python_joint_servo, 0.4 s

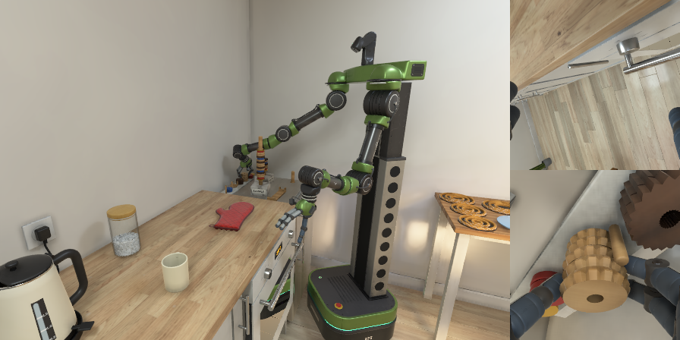R joints 23 51 23 -38 -100 -21, 607 -569 908, 6 -40 -91, 99 15 0, 45, tips 0 -31 145, 12 31 146, -12 31 146. L joints 26 14 99 0 -110 0, 583 464 982, 61 29 -74, -66 -32 -68, 126, tips 0 75 145, 12 -74 147, -12 -74 147. Torso joints 713. Base. Camera 894 1369 1513, -18 -94 -28, -98 19 -1
right.servo_j([0.404, 0.884, 0.403, -0.657, -1.743, -0.362])
right.gripper.move(0.045)
right.move_thumb(0.000, -0.031, 0.145)
right.move_index(0.012, 0.031, 0.146)
right.move_middle(-0.012, 0.031, 0.146)
left.servo_j([0.455, 0.239, 1.725, 0.004, -1.917, -0.003])
left.gripper.move(0.126)
left.move_thumb(0.000, 0.075, 0.145)
left.move_index(0.012, -0.074, 0.147)
left.move_middle(-0.012, -0.074, 0.147)
torso.move(0.713)
base.move(0.000, 0.000, 0.000)

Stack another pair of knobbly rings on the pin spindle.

right.servo_j([0.405, 0.787, 0.696, -0.692, -1.891, -0.497])
right.gripper.move(0.030)
right.move_thumb(0.000, -0.022, 0.143)
right.move_index(0.012, 0.024, 0.146)
right.move_middle(-0.012, 0.023, 0.145)
left.servo_j([0.456, 0.239, 1.726, 0.004, -1.917, -0.003])
